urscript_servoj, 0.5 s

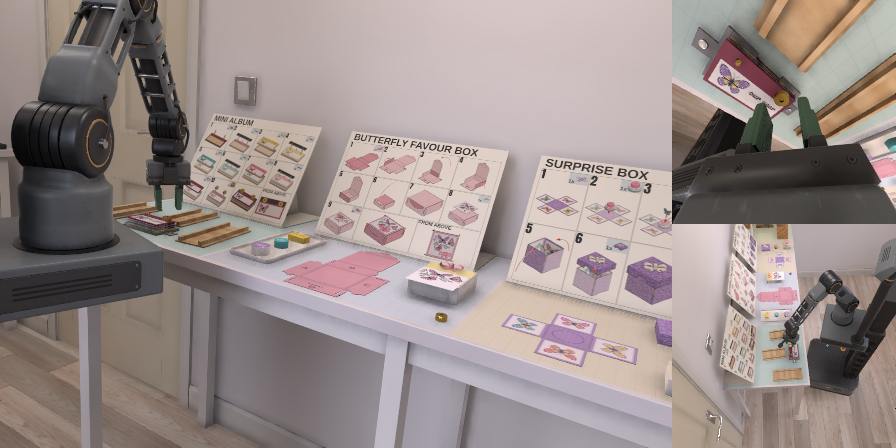R joints -43 29 115 -2 36 152, 363 279 66, 1 -1 -100, 96 -29 2, 34. Torso joints 534. Camera -195 -920 356, 66 71 -23, 74 -66 9
servoj([-0.7518, 0.5075, 2.0015, -0.0306, 0.6299, 2.6460])
rq_move(163)
set_torso([0.534])

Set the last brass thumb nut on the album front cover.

servoj([-0.5507, 0.2055, 2.2666, -0.0529, 0.4400, 2.3239])
